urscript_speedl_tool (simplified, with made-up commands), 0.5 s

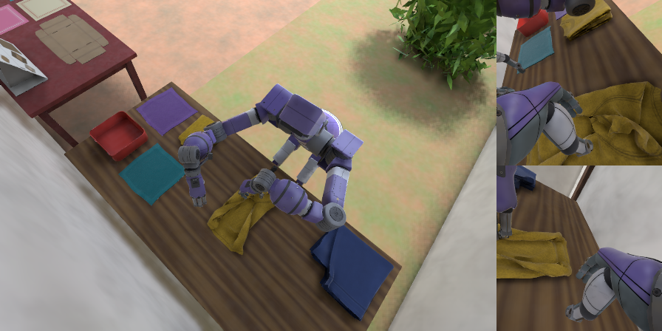R -144 1075 380, 0 100 0, 22 0 -98, 52, tips 15 13 124, 21 80 125, 4 80 125, -13 81 122. L 92 1096 398, 31 94 -17, 84 -35 -41, 52, tips 15 -13 124, 21 -80 125, 4 -80 125, -13 -80 122. Base. Camera 1196, 5 89 44, 100 -6 0

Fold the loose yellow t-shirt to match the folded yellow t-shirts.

right: speedl(in_tool([0.000, 0.000, 0.000, 0.00, 0.00, 0.00]), a=5)
right: rq_move(116)
right: set_thumb([0.000, 0.000, 0.000])
right: set_index([0.000, 0.000, 0.000])
right: set_middle([0.000, 0.000, 0.000])
right: set_ring([0.000, 0.000, 0.000])
left: speedl(in_tool([-0.152, 0.027, 0.002, 0.26, 0.18, -0.53]), a=5)
left: rq_move(117)
left: set_thumb([0.000, 0.000, 0.000])
left: set_index([0.000, 0.000, 0.000])
left: set_middle([0.000, 0.000, 0.000])
left: set_ring([0.000, 0.000, 0.000])
set_base([0.000, 0.000, 0.000])
